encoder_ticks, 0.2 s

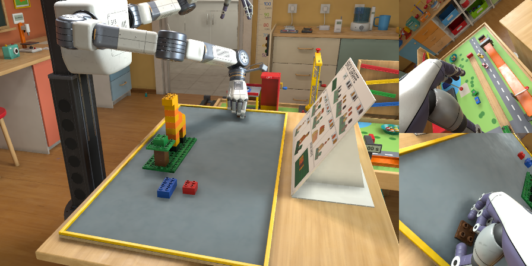R joints 84 -4 -107 54 -111 100 -43, 624 -35 5, 0 0 -100, 22 -98 0, 27, tips 16 18 106, 16 75 108, 6 44 74, -10 40 66, -21 39 60. L joints 100 62 -67 107 78 -92 42, 538 301 337, 0 0 -100, -100 0 0, 96, tips 15 12 123, 21 -106 124, 4 -106 125, -13 -107 122, -28 -104 102. Torso joints 617. Camera 807 -1339 517, -24 88 -40, 97 25 -1
2999,2007,830,2658,787,3182,1555,27,16,18,106,16,75,108,6,44,74,-10,40,66,-21,39,60,3189,2758,1281,3271,2937,998,2531,96,15,12,123,21,-106,124,4,-106,125,-13,-107,122,-28,-104,102,617

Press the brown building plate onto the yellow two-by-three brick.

2999,2006,830,2657,787,3182,1556,27,16,18,106,16,75,108,6,44,74,-10,40,66,-21,39,60,3189,2758,1281,3271,2937,998,2531,96,15,12,123,21,-106,124,4,-106,125,-13,-107,122,-28,-104,102,617
